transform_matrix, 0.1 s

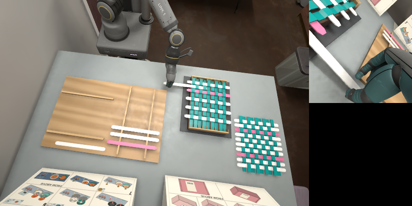R 371 328 31, 0 0 -100, 100 -5 0, 13, tips 13 22 104, 13 57 105, 5 37 62. Base. Camera 717 257 690, -33 1 -94, -10 99 5
matrix: 0.050 0.999 -0.004 0.371 0.999 -0.050 -0.004 0.328 -0.004 -0.003 -1.000 0.031; gripper: 0.013; thumb: 0.013 0.022 0.104; index: 0.013 0.057 0.105; middle: 0.005 0.037 0.062
base: 0.000 0.000 0.000

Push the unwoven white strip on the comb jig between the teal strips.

matrix: 0.057 0.998 -0.003 0.370 0.998 -0.057 0.003 0.327 0.003 -0.003 -1.000 0.026; gripper: 0.012; thumb: 0.013 0.022 0.105; middle: 0.005 0.037 0.061
